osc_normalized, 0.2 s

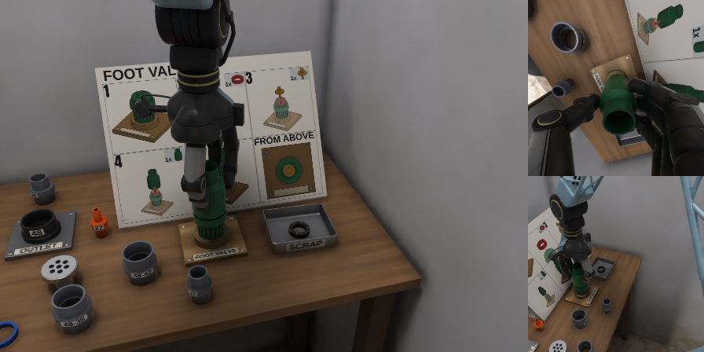R 578 210 127, 0 1 -100, 86 50 0, 52, tips 0 -35 176, 30 27 176, 0 40 179, -30 27 177. Camera 163 -248 548, 65 53 -55, 63 -78 0

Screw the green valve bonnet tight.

[-0.002, 0.005, -0.003, -0.010, 0.002, -0.576, 0.51, 0.000, 0.000, 0.000, 0.000, 0.000, 0.000, 0.000, 0.000, 0.000, 0.000, 0.000, 0.000]
